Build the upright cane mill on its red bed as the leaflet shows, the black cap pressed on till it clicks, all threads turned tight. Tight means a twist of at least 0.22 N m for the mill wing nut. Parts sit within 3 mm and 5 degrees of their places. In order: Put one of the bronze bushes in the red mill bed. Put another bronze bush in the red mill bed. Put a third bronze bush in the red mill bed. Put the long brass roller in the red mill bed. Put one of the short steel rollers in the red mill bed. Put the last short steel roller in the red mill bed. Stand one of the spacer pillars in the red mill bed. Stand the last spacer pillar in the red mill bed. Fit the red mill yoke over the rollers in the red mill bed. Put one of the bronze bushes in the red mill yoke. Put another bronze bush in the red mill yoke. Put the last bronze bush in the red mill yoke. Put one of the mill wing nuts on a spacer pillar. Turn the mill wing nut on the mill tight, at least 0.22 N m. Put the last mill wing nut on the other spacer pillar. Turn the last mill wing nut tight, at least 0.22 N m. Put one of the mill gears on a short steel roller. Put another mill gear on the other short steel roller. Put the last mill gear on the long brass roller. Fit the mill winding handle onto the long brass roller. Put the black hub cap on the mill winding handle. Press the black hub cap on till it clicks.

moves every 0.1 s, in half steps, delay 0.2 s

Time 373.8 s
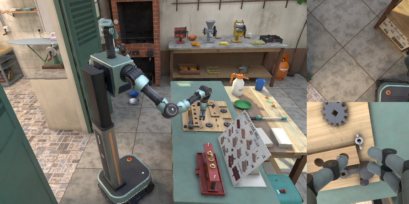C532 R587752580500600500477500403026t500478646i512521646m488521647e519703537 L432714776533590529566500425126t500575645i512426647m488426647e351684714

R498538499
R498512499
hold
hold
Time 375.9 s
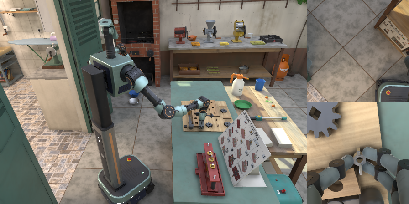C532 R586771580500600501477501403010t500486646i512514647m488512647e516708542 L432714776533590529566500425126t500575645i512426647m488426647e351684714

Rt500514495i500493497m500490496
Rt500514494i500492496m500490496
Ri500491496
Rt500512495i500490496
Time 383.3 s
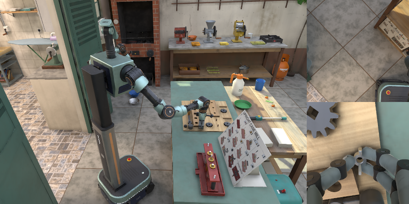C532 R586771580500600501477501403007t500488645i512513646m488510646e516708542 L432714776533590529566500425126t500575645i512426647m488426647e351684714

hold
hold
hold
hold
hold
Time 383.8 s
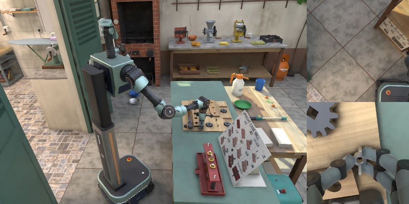C532 R586771580500600501477501403007t500488645i512513646m488510646e516708542 L432714776533590529566500425126t500575645i512426647m488426647e351684714

hold
hold
hold
hold
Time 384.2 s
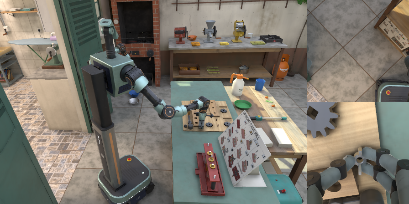C532 R586771580500600501477501403007t500488645i512513646m488510646e516708542 L432714776533590529566500425126t500575645i512426647m488426647e351684714

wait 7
R498496499500498500500
R498480499500486500500
R499462497500470500500
R499454497500448500500
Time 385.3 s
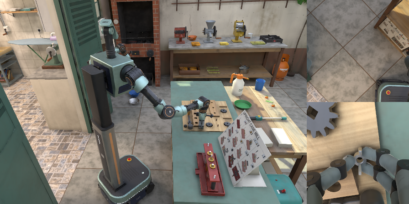C532 R586770580500600501478501402007t500488645i512513646m488510646e516708542 L432714776533590529566500425126t500575645i512426647m488426647e351684714

R499456497500430500500m500492497
R499454497502416501500
R499452497501406503500
R500450496501404503500
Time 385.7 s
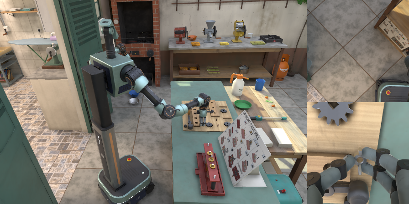C532 R586762580500600501519501402007t500488645i512513646m488510646e518705539 L432714776533590529566500425126t500575645i512426647m488426647e351684714

R501448498502402501500
R500450496502404501500
R499450494502402501500
R500450493503402502500
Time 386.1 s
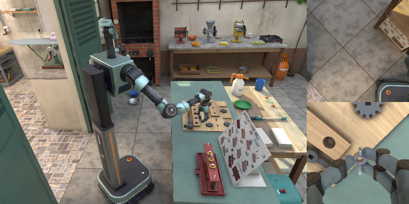C532 R587752579498600501576502436007t500488645i512513646m488510646e520702538 L432714776533590529566500425126t500575645i512426647m488426647e351684714

R503450492503404502500
R504450490504402500500
R503452488504402500500
R502452485503404499500
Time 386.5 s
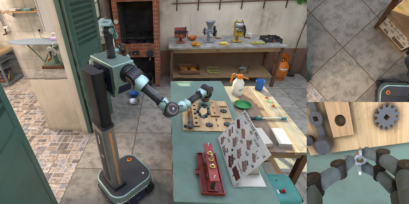C532 R587741578497600501600503500007t500488645i512513646m488510646e523698536 L432714776533590529566500425126t500575645i512426647m488426647e351684714

R505452482502404501500
R507458478503404502500
R509466475504410500500
R509476475504424500500
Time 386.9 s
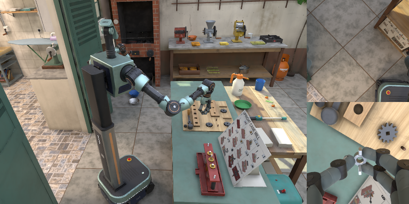C532 R588732575496600501577503564007t500488645i512513646m488510646e526693534 L432714776533590529566500425126t500575645i512426647m488426647e351684714

R508486476503444499500
R502494485502470501500
hold
hold
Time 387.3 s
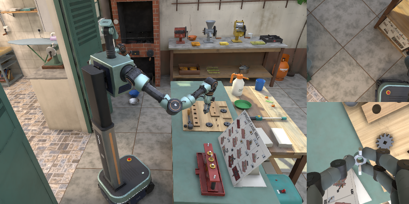C532 R591728571495600501538501593007t500488645i512513646m488510646e527690531 L432714776533590529566500425126t500575645i512426647m488426647e351684714

hold
B500497497
B500489486
B500478471
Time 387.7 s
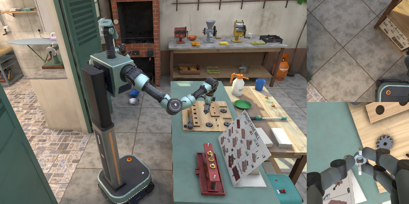C532 R591728570495600501536501593007t500488645i512513646m488510646e527690531 L432714776533590529566500425126t500575645i512426647m488426647e351684714

B499466456
B498456443
B498448434
B497443428
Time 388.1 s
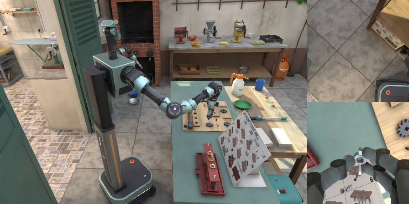C532 R594727540495600501547501588007t500488645i512513646m488511646e527690508 L461715763536590524557499418126t500575645i512426647m488426647e373684711

B497441424
B496443426
B497447429
B497451436
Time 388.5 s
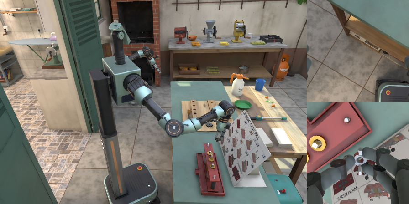C532 R594728489495600503563501578007t500488645i512513646m488510646e522690476 L505714733540590518541500409126t500575645i512426647m488426647e403684701

B498460447
R497496505498500499500 B499469460
B500481474
hold
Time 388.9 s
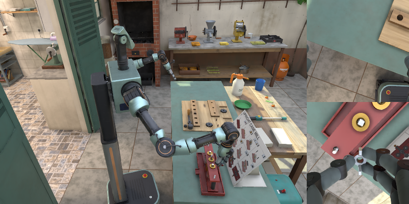C532 R584728443496600504575501566007t500488645i512513646m488510646e511690441 L539714699542590511524500403126t500575645i512426647m488426647e435684685

hold
hold
hold
hold
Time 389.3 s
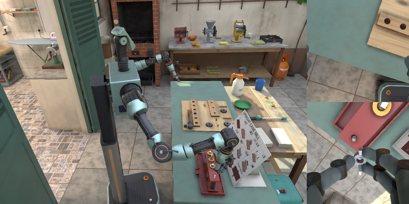C532 R582728438496600503577501564007t500488645i512513646m488510646e507690434 L544714694543590509522500402126t500575645i512426647m488426647e443684680

hold
hold
hold
hold
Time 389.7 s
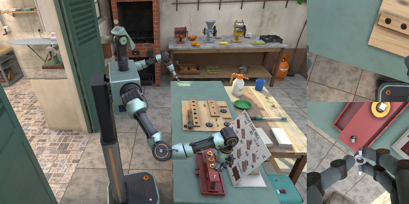C532 R582728436496600503577501564007t500488645i512513646m488510646e507690434 L544714693543590509521500402126t500575645i512426647m488426647e443684680

hold
R494498501
R485506502
R473514505
